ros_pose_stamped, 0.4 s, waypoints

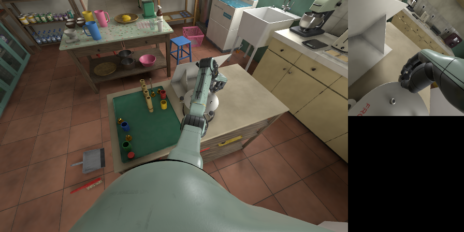R 733 -396 920, 1 0 -100, 26 -96 0, 16, tips 16 39 148, 31 72 150, 7 76 149, -14 52 67. Base. Head -9 54. Camera 104 -11 1543, 58 -10 -81, -16 -99 0
pose: {position: {x: 0.7332, y: -0.3957, z: 0.9197}, orientation: {x: 0.991, y: 0.133, z: 0.003, w: 0.001}}
gripper: {position: 0.0162}
thumb: {thumb_x: 0.0162, thumb_y: 0.0387, thumb_z: 0.1479}
index: {index_x: 0.0315, index_y: 0.0725, index_z: 0.1500}
middle: {middle_x: 0.0071, middle_y: 0.0756, middle_z: 0.1494}
ring: {ring_x: -0.0135, ring_y: 0.0522, ring_z: 0.0670}
base: {forward: 0.0000, left: 0.0000, turn_left: 0.000}
head: {pan: -0.164, tilt: 0.942}

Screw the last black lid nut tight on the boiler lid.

pose: {position: {x: 0.7331, y: -0.3954, z: 0.9205}, orientation: {x: 0.991, y: 0.135, z: 0.004, w: 0.002}}
gripper: {position: 0.0015}
thumb: {thumb_x: 0.0322, thumb_y: 0.0707, thumb_z: 0.1349}
index: {index_x: 0.0273, index_y: 0.0535, index_z: 0.1430}
middle: {middle_x: 0.0069, middle_y: 0.0601, middle_z: 0.1426}
ring: {ring_x: -0.0135, ring_y: 0.0522, ring_z: 0.0669}
base: {forward: -0.0001, left: 0.0000, turn_left: -0.001}
head: {pan: -0.162, tilt: 0.942}
